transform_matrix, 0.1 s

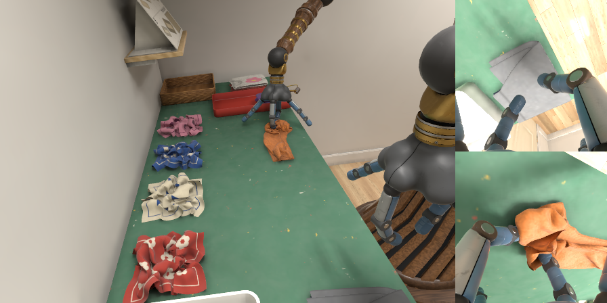R 558 -284 24, 11 23 -97, 40 88 26, 29, tips 0 -25 179, 146 0 157, 0 23 179, -142 0 161. L 502 555 238, 0 0 -100, -97 -24 0, 35, tips 0 27 179, 146 0 157, 0 -27 179, -146 0 158. Base. Camera 788 893 644, -1 -85 -52, -99 7 -10
right matrix: -0.909 0.402 0.111 0.558 0.417 0.879 0.230 -0.284 -0.005 0.256 -0.967 0.024; gripper: 0.029; thumb: 0.000 -0.025 0.179; index: 0.146 0.000 0.157; middle: 0.000 0.023 0.179; ring: -0.142 0.000 0.161
left matrix: 0.244 -0.970 0.000 0.502 -0.970 -0.244 0.000 0.555 0.000 0.000 -1.000 0.238; gripper: 0.035; thumb: 0.000 0.027 0.179; index: 0.146 0.000 0.157; middle: 0.000 -0.027 0.179; ring: -0.146 0.000 0.158
base: 0.000 0.000 0.000

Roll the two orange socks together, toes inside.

right matrix: -0.909 0.401 0.112 0.560 0.417 0.875 0.247 -0.282 0.001 0.271 -0.963 0.024; gripper: 0.021; thumb: 0.000 -0.021 0.179; index: 0.146 0.000 0.158; middle: 0.000 0.018 0.179; ring: -0.146 0.000 0.157
left matrix: 0.244 -0.970 0.000 0.502 -0.970 -0.244 0.000 0.555 0.000 0.000 -1.000 0.239; index: 0.146 0.000 0.158
